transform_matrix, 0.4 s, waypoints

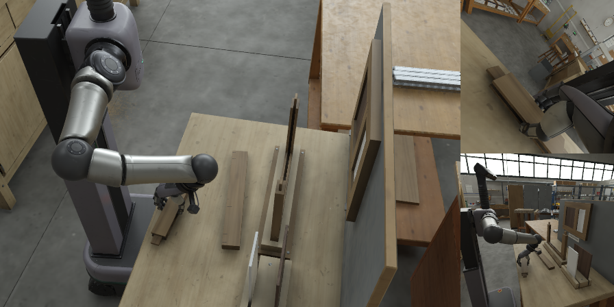R 250 -355 919, 0 0 -100, -98 17 0, 32, tips 14 13 104, 17 58 105, 3 57 105, -11 57 103. Base. Camera 472 -1095 1969, -6 67 -74, 100 8 -1
matrix: -0.173 -0.985 0.002 0.250 -0.985 0.173 -0.003 -0.355 0.002 -0.003 -1.000 0.919; gripper: 0.032; thumb: 0.014 0.013 0.104; index: 0.017 0.058 0.105; middle: 0.003 0.057 0.105; ring: -0.011 0.057 0.103
base: 0.000 0.000 0.000

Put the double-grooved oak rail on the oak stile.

matrix: -0.097 -0.993 0.072 0.264 -0.994 0.093 -0.048 -0.360 0.041 -0.076 -0.996 0.947; gripper: 0.017; thumb: 0.014 0.031 0.101; index: 0.017 0.047 0.102; middle: 0.003 0.052 0.103; ring: -0.010 0.053 0.102
